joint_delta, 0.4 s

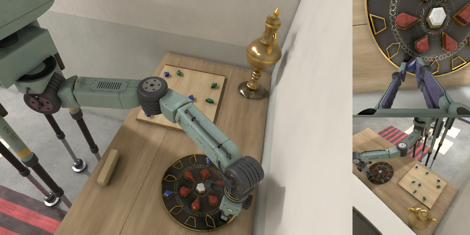R joints -25 94 90 56 -93 -92 -32, 894 -33 31, 0 0 -100, -2 100 0, 21. Torso joints 602. Base. Camera 862 -341 794, -28 59 -76, 90 43 0

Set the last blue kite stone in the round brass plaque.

R501498501499501501500479
